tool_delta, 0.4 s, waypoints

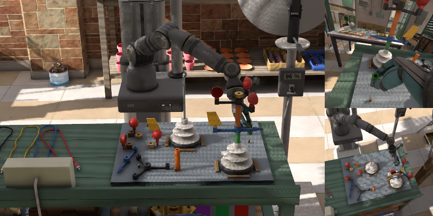R 279 938 1709, 47 85 -25, -48 0 -88, 11, tips 12 25 105, 17 49 106, 4 48 105. Base. Camera 1891, -1 45 89, 100 3 0

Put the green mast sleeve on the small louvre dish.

R509519390490497517489t502510497i499493497m500498499 B500500500
